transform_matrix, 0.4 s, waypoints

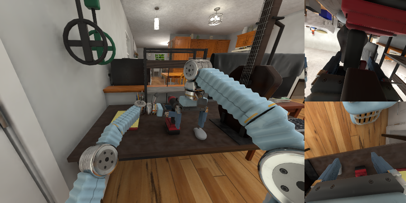R 425 -204 184, 0 0 -100, 0 100 0, 94. L 624 -209 151, 0 -99 -14, 100 0 -1, 83. Camera 66 -10 429, 93 -9 -35, -9 -100 0
right matrix: -1.000 0.000 -0.002 0.425 0.000 1.000 0.001 -0.204 0.002 0.001 -1.000 0.184; gripper: 0.094
left matrix: -0.006 1.000 0.003 0.624 0.139 0.004 -0.990 -0.209 -0.990 -0.006 -0.139 0.151; gripper: 0.083

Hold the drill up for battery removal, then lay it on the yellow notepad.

right matrix: -1.000 0.000 -0.001 0.425 0.000 1.000 0.000 -0.204 0.001 0.000 -1.000 0.184
left matrix: -0.003 1.000 0.004 0.615 0.436 0.004 -0.900 -0.206 -0.900 -0.001 -0.436 0.116
